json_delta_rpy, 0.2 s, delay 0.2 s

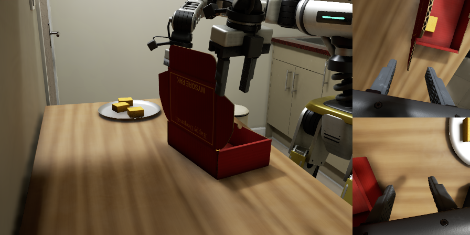R 495 -226 117, 14 -1 -99, -6 -100 0, 57. L 567 153 225, 0 -17 -99, -100 -1 0, 50. Base. Camera 1011 728 405, -46 -83 -32, -88 48 1

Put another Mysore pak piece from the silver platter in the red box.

{"right": {"position": {"x": 16.7, "y": -49.9, "z": -6.4}, "rotation": {"roll": -0.2, "pitch": 0.3, "yaw": -0.8}}}
